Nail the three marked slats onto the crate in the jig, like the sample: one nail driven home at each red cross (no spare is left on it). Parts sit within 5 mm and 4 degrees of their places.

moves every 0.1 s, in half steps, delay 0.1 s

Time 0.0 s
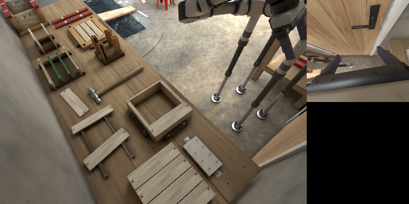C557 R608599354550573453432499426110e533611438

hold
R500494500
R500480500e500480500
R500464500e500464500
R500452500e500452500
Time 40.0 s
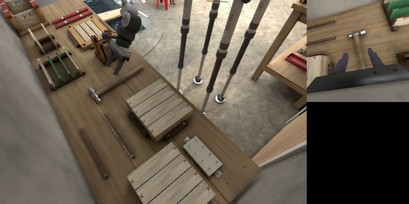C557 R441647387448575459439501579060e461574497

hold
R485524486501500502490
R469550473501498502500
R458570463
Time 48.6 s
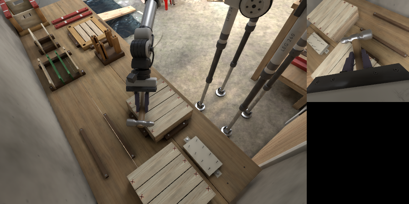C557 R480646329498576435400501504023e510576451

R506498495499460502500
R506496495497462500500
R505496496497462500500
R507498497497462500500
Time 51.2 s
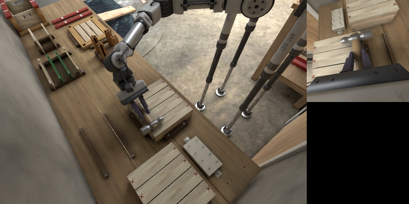C557 R482652327540575447420501440023e505599437

R500512500500502500517
hold
hold
R500502500
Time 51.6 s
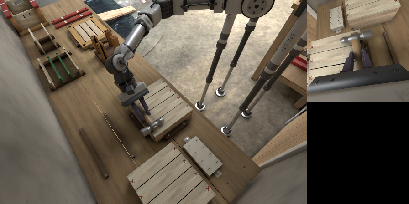C557 R482654327540575447419501441027e505601437

hold
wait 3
R497500498500502500500
R494500495500504500460
R494500495
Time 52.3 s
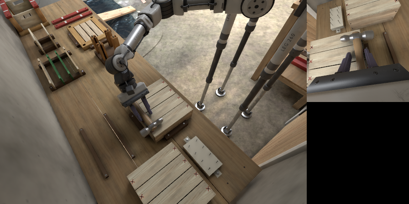C557 R482654326539575446419501441040e505601437

hold
hold
hold
hold
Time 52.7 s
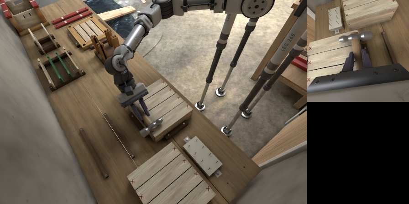C557 R482654326539575446418501442024e505601436

hold
R500494500
R502488501
R503486502500498500500
R506486505499496502500
hold
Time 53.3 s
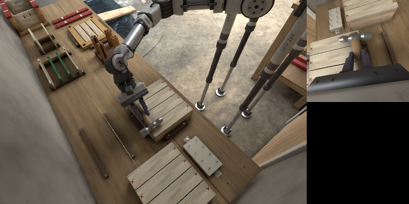C557 R482653326539575447418501442024e505600436

R502492504498498499500
hold
R500496500
hold
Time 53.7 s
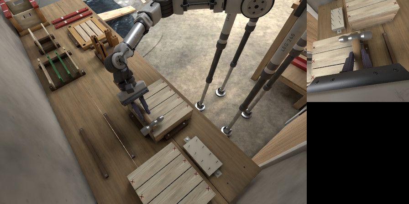C557 R482652327540575447419501441024e505600437

hold
hold
R502502501
R502506501
R502508501497500500500
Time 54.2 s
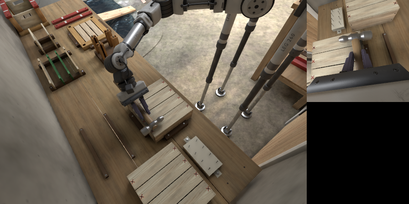C557 R482652327540575447419501441024e505600437

R500504500
hold
R500500500500500500517
hold
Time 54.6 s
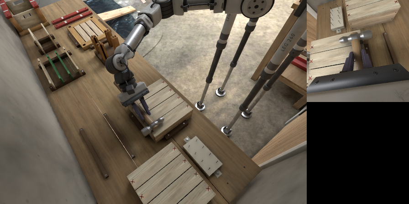C557 R483654327539575446419500441023e505601437

hold
hold
hold
hold
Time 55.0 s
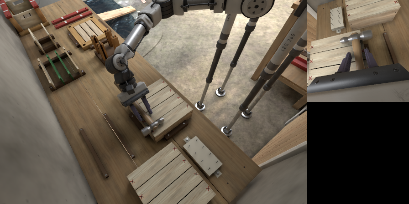C557 R483653327539575446419500441040e505601437

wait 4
R500470500
R503442500503502500476
R510438493508510499500
R521460485512520497500
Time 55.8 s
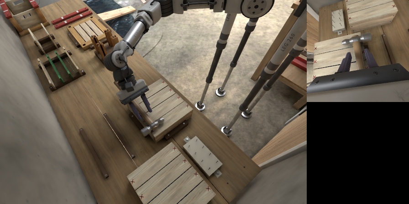C557 R483648327539575447419500441040e505598437

R528482478517528497500
R531496478520532497500e499440494
R534502477521532498500e497440483
R534502477520532497500e498442476
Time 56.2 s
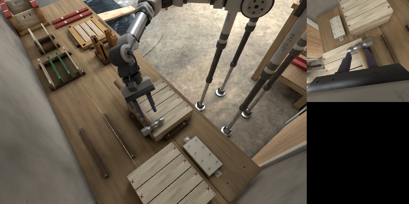C557 R488643323531580449410508457040e504587437

R532502476520534497500e500440473
R534504477521534495500e502438467
R534502477522534496500e502444460
R534500477522534496500e504444454
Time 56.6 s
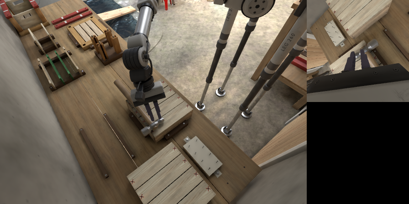C557 R495643318522587455403515480016e504575432

R532500479522534496500e506444450
R534500480520532497500e510442448
R535502479520532497500e509458447
R535502479522534496500e505480449
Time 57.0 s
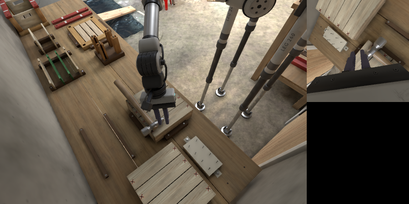C557 R502644314515592465402518506016e505564422

R535502479522534496500e502494450
R535500479521534495500e501500451
R535500479520532497500e503496448
R535500479521532498500e503502445
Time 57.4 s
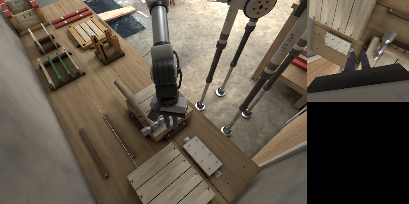C557 R509644310510597476407517532016e506561411

R535502479522534496500e503510445
R537502480521534495500e506506443
R537508480521534495500
R536518481521532498500
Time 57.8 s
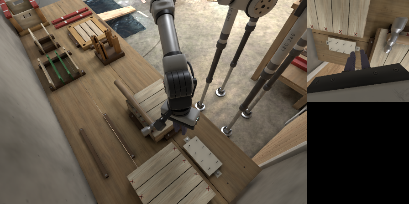C557 R516644305508599489417513555016e507562400

R533540482521532498500
R529562484520532497500
R525570486518528496500
R520564490514522498500
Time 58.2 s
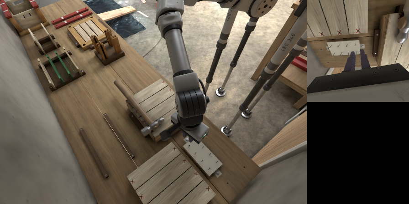C557 R523652302509600502433505574016e509564387

R511540495508514499500
hold
R500500500
hold
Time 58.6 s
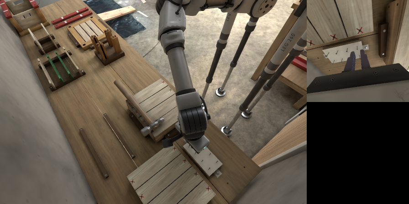C557 R526661300511599508441500581016e510569381

hold
R500500500
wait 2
R498510499
R498518499
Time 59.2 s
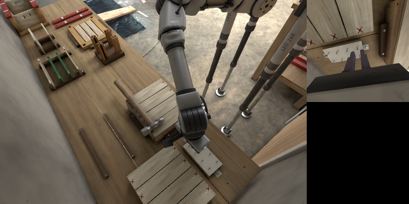C557 R526660300511599507441500581016e510569381

R498522499
R500516500
R500510500
hold
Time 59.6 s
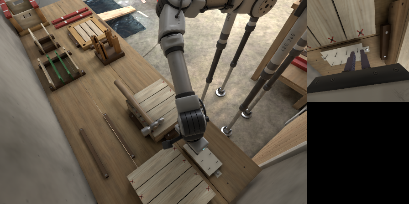C557 R526664300511599507441500581016e510571380

hold
R500500500500498500484
hold
R500500500500500500500
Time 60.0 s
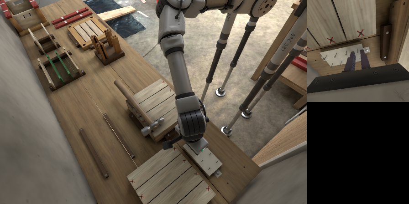C557 R526665300511599507440500580016e510571380

hold
hold
hold
hold
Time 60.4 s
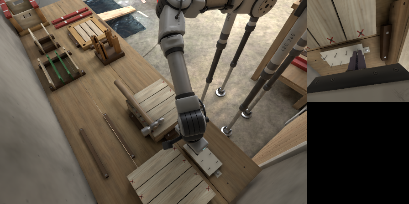C557 R526665300511599507441500581003e510571380

hold
R500482500
R500460500
R500434500
R499418502
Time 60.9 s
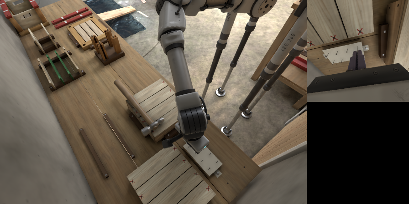C557 R526659300511599507441501581003e510569381

R488408506
R472410515499500502500e497468535
R446434527496500505500e487490549
R422464540495500506500
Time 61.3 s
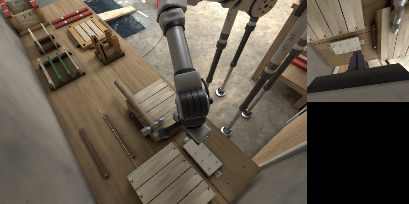C557 R522641302510599506441501580003e511561385

R409488548495500506500
R406496548495500506500
R404500547495500506500
R404502547495500506500
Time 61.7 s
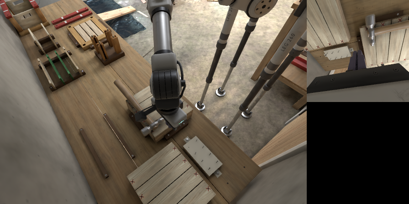C557 R504638311505600503441501580003e508560397

R409512548495500506500
R417524546497500508500
R445540532498500506500
R476548517
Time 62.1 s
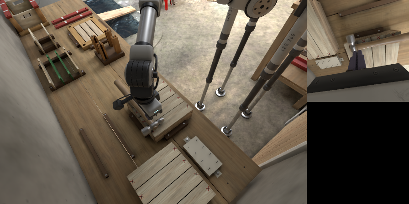C557 R486642321501600500441501580003e506562407

R495536506499500502500
hold
hold
hold
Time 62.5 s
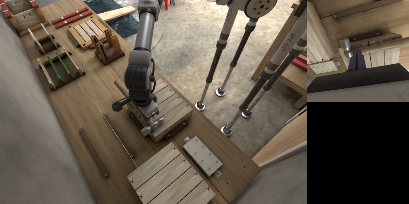C557 R484647322500600499441501580003e505566408

hold
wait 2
R494506508501500498500
R488512516502500497500
R489512515
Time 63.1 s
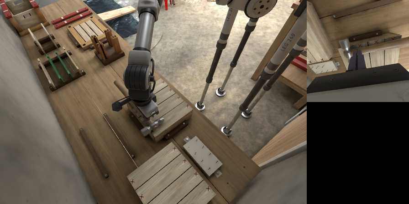C557 R484648323501600500440501580003e505566408

R495508506
R500506500
hold
R500502500
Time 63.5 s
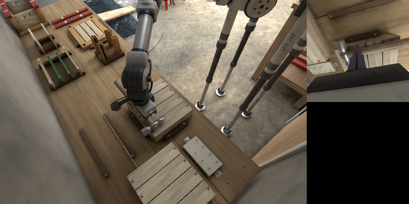C557 R483650324501600500441501580003e504567409

R500502500498500499511
hold
R500502500500500500500
hold
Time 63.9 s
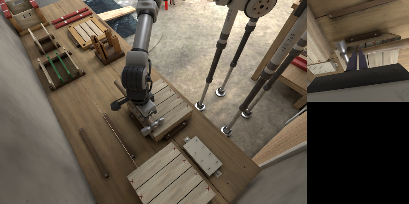C557 R483650324502600500441501580013e504567410

hold
hold
R500486500
R502476501500500500487
R505476504499500502500
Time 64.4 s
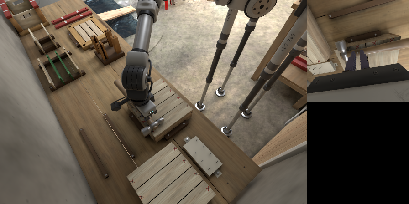C557 R483649324502600500441501580014e504567410

R506484505
R505492504500500503500
hold
hold
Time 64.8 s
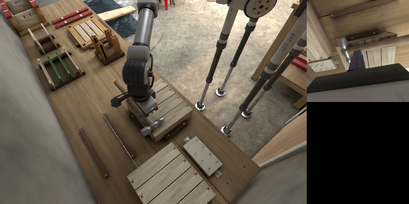C557 R484646325500600500441501580000e505564411

hold
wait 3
R491510496
R484518491
R487520491
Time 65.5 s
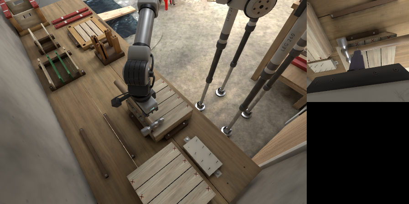C557 R483646325500600500441500580000e505565410

R494516495
R497508498
R497506498
R496506495
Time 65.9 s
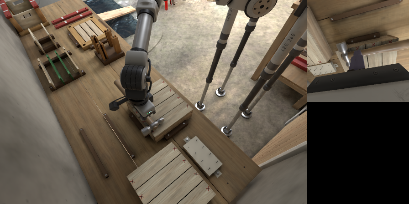C557 R481649323500600500441500580000e504567409

R495506496
hold
hold
hold
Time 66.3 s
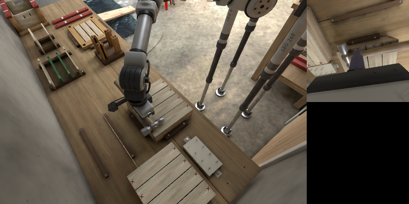C557 R480649323500600500441500580000e504567408

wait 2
R502514501501502498500
R503522502
R503528502502500497500
R502534504
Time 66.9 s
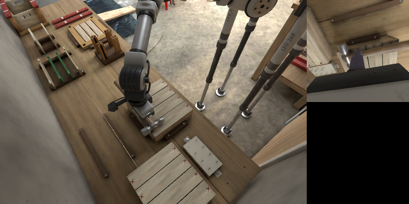C557 R480649323500600500441500581000e504567408

R502538504
R501542506
hold
hold
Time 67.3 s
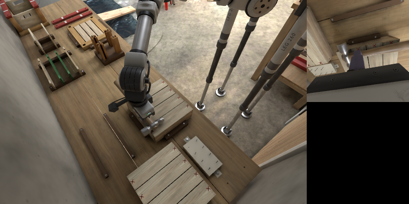C557 R481649323500600500441501581000e504568407

hold
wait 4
R499540504502500497500
hold
hold
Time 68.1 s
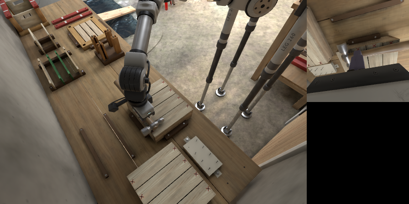C557 R481649323501600500441501581000e504568407

hold
hold
hold
hold
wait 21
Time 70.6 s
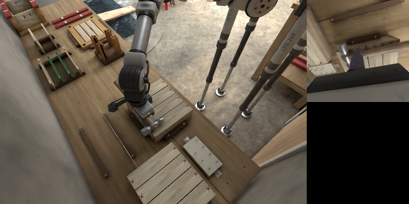C557 R481649323501600500441501581000e504568407

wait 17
R500530503503500500500
R500520503502500501500
R499510502
R499504502500500500500
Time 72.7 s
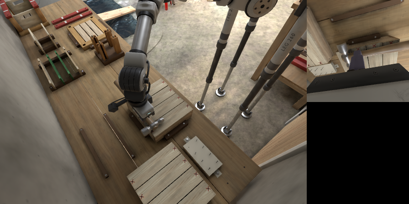C557 R481649323501600500441500581000e504568407

R500502500
hold
hold
hold
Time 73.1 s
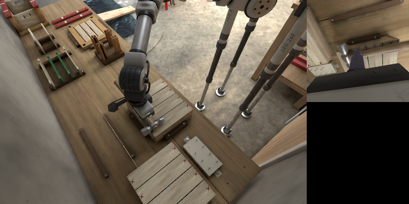C557 R480649323501600500441501581000e504568408

hold
R500496500
R502488501
R508482506
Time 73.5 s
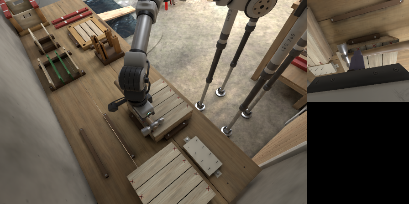C557 R481649323501600500441500581000e504567408

R512482511
R509490509
hold
hold
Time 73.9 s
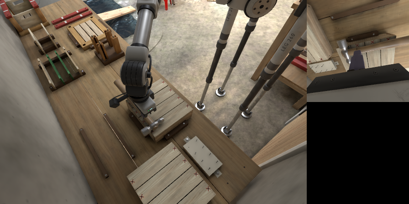C557 R482646324500600500441500581000e505565410

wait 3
R500500500
hold
hold
R534494487501500498516
R570490474504500495500
R598492462505500494500
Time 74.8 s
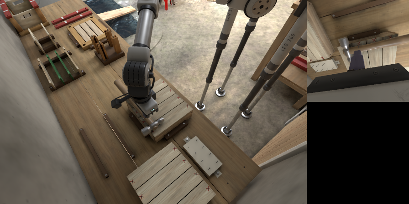C557 R486645323501600500441501581000e505564410

R604498462505500494500
R607500461504500495500
R608500462504500495500
R608504462505500494500
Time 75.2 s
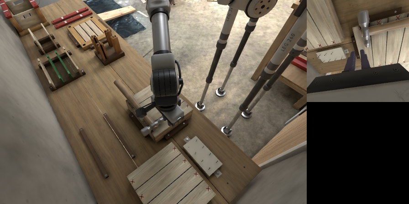C557 R508644315505600503441500581016e507562402

R606514463505500494500
R592540465505500494500
R574564472504500495500
R550576482502500497500
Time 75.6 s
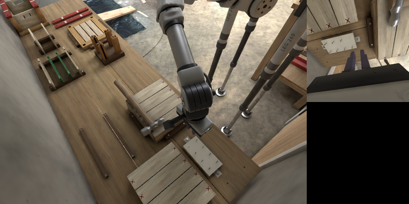C557 R528649308509599507441500581016e509563392

R530568489500500497500
R514540495500500497500
R506516499
hold
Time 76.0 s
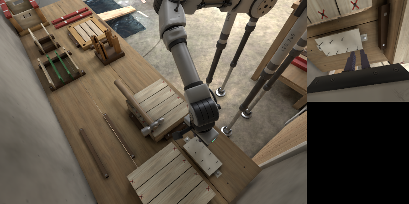C557 R534661306511599508441500581016e508570385

hold
hold
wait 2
R498508499
R497518500
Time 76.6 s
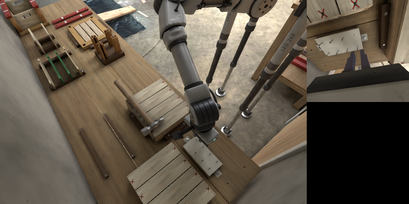C557 R534661306511599507441500581016e508570385

R499520502
R500516500
R500510500
hold
